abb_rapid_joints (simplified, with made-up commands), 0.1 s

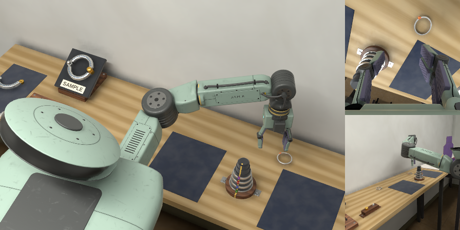R joints 1 104 83 73 -102 -101 87, 694 -370 953, -1 0 -100, 31 -95 -1, 67. Torso joints 619. Base. Camera -472 -446 2246, 66 23 -72, 31 -95 -2
MoveAbsJ [0.5,103.6,82.9,73.0,-101.7,-100.9,86.5], v10, fine, tool0;
g_MoveTo 67.0;
Set_torso [618.7];
Set_base [0.0,0.0,0.0];

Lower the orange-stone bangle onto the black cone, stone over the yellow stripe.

MoveAbsJ [5.4,101.3,87.2,64.2,-99.2,-97.2,84.6], v400, fine, tool0;
Set_torso [616.2];
Set_base [0.0,0.2,0.0];
